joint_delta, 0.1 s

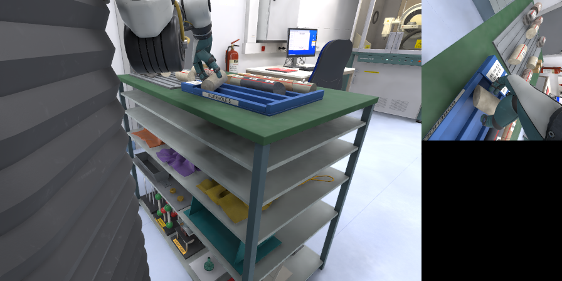R joints 21 4 92 -5 -87 -46, 509 -317 939, -6 -55 -83, 80 48 -37, 57, tips 15 11 124, 24 83 125, 6 83 125, -10 40 66, -21 39 60. Torso joints 453. Base. Camera -291 -302 1060, 91 -1 -41, -1 -100 1

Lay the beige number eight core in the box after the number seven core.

R496506493506512501501t500500500r500500499l500500499 B500500500
